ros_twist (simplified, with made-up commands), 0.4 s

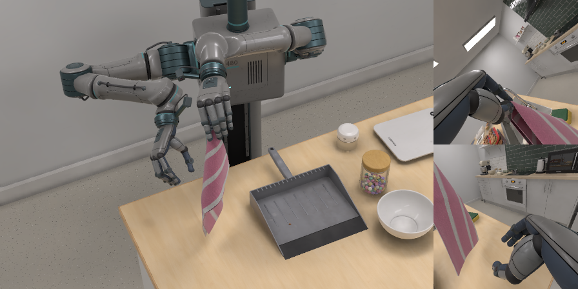R 509 -252 130, 56 43 -71, 61 -79 0, 40, tips 15 20 122, 21 75 123, 4 75 123, -12 76 119, -28 77 107. L 630 -181 359, 61 3 -80, -77 28 -57, 0, tips 17 -46 122, 22 -59 122, 3 -47 123, -12 -48 120, -28 -50 106. Camera 1851 -353 1466, -73 11 -68, 19 98 -5

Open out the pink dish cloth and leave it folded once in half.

right_twist: {linear: {x: 0.000, y: 0.000, z: 0.000}, angular: {x: 0.00, y: 0.00, z: 0.00}}
right_gripper: {position: 0.040}
right_thumb: {thumb_x: 0.000, thumb_y: 0.000, thumb_z: 0.000}
right_index: {index_x: 0.000, index_y: 0.000, index_z: 0.000}
right_middle: {middle_x: 0.000, middle_y: 0.000, middle_z: 0.000}
right_ring: {ring_x: 0.000, ring_y: 0.000, ring_z: 0.000}
right_little: {little_x: 0.000, little_y: 0.000, little_z: 0.000}
left_twist: {linear: {x: 0.000, y: 0.000, z: 0.000}, angular: {x: 0.00, y: 0.00, z: 0.00}}
left_gripper: {position: 0.000}
left_thumb: {thumb_x: 0.000, thumb_y: 0.000, thumb_z: 0.000}
left_index: {index_x: 0.000, index_y: 0.000, index_z: 0.000}
left_middle: {middle_x: 0.000, middle_y: 0.000, middle_z: 0.000}
left_ring: {ring_x: 0.000, ring_y: 0.000, ring_z: 0.000}
left_little: {little_x: 0.000, little_y: 0.000, little_z: 0.000}
